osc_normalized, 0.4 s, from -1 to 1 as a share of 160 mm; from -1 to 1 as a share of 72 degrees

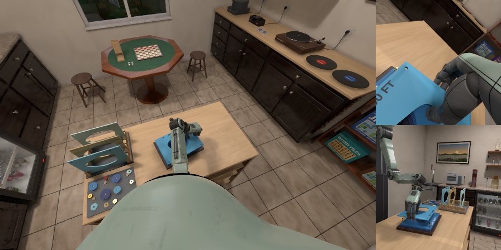R 647 -128 97, -1 -2 -100, 41 -91 1, 48, tips 19 20 149, 31 88 150, 8 87 149, -14 52 67. Base. Camera 103 -11 972, 59 -9 -80, -15 -99 0

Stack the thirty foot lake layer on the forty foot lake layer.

[0.094, 0.033, -0.041, 0.004, 0.005, -0.007, 0.42, 0.000, 0.000, 0.000, 0.000, 0.000, 0.000, 0.000, 0.000, 0.000, 0.000, 0.000, 0.000, 0.000, 0.000, 0.000]
